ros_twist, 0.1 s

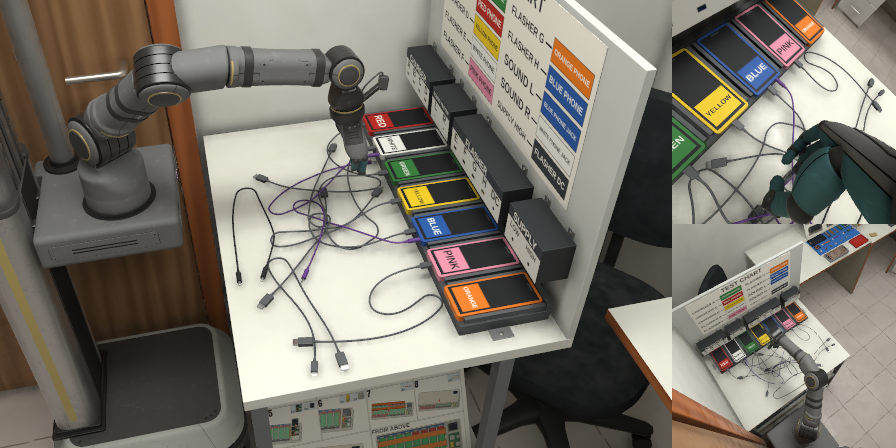R 541 -109 943, 11 57 -81, -2 -82 -58, 8, tips 14 24 91, 15 55 92, 5 36 62. Base. Camera 253 -1234 1760, 16 74 -65, 97 -22 -1

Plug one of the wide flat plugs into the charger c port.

twist: {linear: {x: -0.003, y: 0.033, z: -0.014}, angular: {x: -0.13, y: -0.02, z: 0.26}}
gripper: {position: 0.008}
thumb: {thumb_x: 0.000, thumb_y: 0.000, thumb_z: 0.000}
index: {index_x: 0.003, index_y: -0.009, index_z: 0.002}
middle: {middle_x: 0.000, middle_y: 0.000, middle_z: 0.000}
cmd_vel: {linear: {x: 0.000, y: 0.000}, angular: {z: 0.00}}
